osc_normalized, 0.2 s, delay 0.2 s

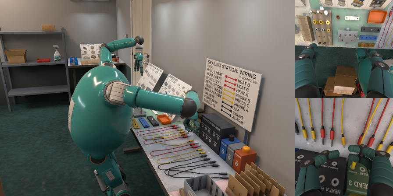R 487 -182 64, 4 -11 -99, -21 97 -12, 19, tips 0 -18 130, 12 18 131, -12 17 131. L 300 360 336, 0 0 -100, 0 -100 0, 126, tips 0 75 145, 12 -74 147, -12 -74 147. Base. Camera -164 -1268 733, 29 89 -34, 95 -31 1

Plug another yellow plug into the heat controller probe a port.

[-0.001, -0.008, 0.000, -0.001, 0.002, 0.009, 0.70, 0.000, 0.000, 0.000, 0.000, 0.000, 0.000, 0.000, 0.000, 0.000, 0.000, 0.000, 0.000, 0.000, 0.000, 0.000, -1.00, 0.000, 0.000, 0.000, 0.000, 0.000, 0.000, 0.000, 0.000, 0.000, 0.000, 0.000, 0.000]
